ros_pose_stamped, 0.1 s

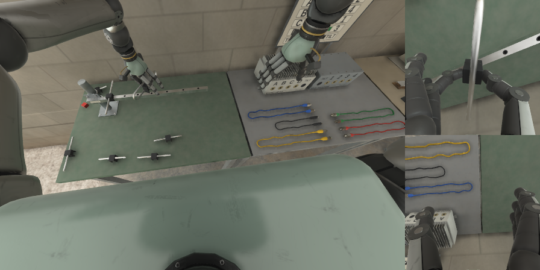R 473 -349 347, 0 1 -100, 0 100 1, 126, tips 0 -75 145, 23 74 147, 0 74 147, -23 74 147. L 666 199 204, 0 -4 -100, 51 86 -4, 24, tips 0 22 143, 23 -79 145, 0 -20 145, -23 -79 145. Base. Camera 117 -10 702, 43 -6 -90, -14 -99 0
right_pose: {position: {x: 0.4730, y: -0.3487, z: 0.3470}, orientation: {x: 0.000, y: 1.000, z: 0.003, w: 0.002}}
right_gripper: {position: 0.1261}
right_thumb: {thumb_x: 0.0000, thumb_y: -0.0753, thumb_z: 0.1451}
right_index: {index_x: 0.0230, index_y: 0.0736, index_z: 0.1467}
right_middle: {middle_x: 0.0000, middle_y: 0.0736, middle_z: 0.1467}
right_ring: {ring_x: -0.0230, ring_y: 0.0736, ring_z: 0.1467}
left_pose: {position: {x: 0.6660, y: 0.1988, z: 0.2044}, orientation: {x: 0.262, y: 0.965, z: -0.021, w: 0.004}}
left_gripper: {position: 0.0244}
left_thumb: {thumb_x: 0.0000, thumb_y: 0.0220, thumb_z: 0.1434}
left_index: {index_x: 0.0230, index_y: -0.0787, index_z: 0.1449}
left_middle: {middle_x: 0.0000, middle_y: -0.0201, middle_z: 0.1454}
left_ring: {ring_x: -0.0230, ring_y: -0.0787, ring_z: 0.1449}
base: {forward: 0.0000, left: 0.0000, turn_left: 0.000}

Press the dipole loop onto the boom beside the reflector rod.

right_pose: {position: {x: 0.4731, y: -0.3482, z: 0.3469}, orientation: {x: 0.000, y: 1.000, z: 0.003, w: 0.002}}
left_pose: {position: {x: 0.6780, y: 0.2493, z: 0.2026}, orientation: {x: 0.138, y: 0.990, z: -0.025, w: 0.006}}
left_gripper: {position: 0.0098}
left_thumb: {thumb_x: 0.0000, thumb_y: -0.0153, thumb_z: 0.1219}
left_index: {index_x: 0.0230, index_y: -0.0786, index_z: 0.1450}
left_middle: {middle_x: 0.0000, middle_y: 0.0322, middle_z: 0.1064}
left_ring: {ring_x: -0.0230, ring_y: -0.0786, ring_z: 0.1450}
base: {forward: -0.0001, left: 0.0001, turn_left: 0.000}
